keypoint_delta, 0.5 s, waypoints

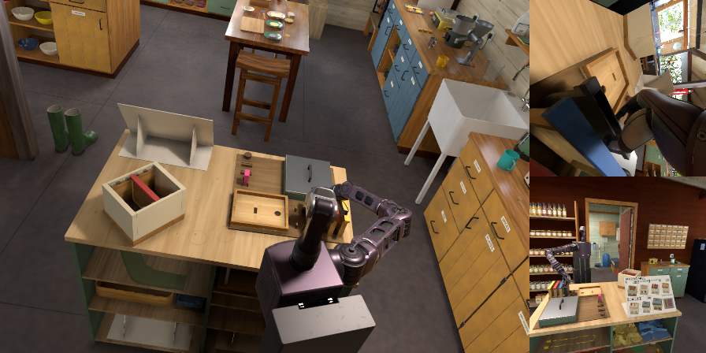R 421 1195 1244, 5 86 50, -100 3 5, 17, tips 13 19 104, 13 60 106, 6 37 62, -8 34 56, -18 33 50. Base. Camera 1327, 11 65 75, 99 -17 0

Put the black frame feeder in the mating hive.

R500500500483500501516499499t500508499i500488498m500500499r500500499l501500499
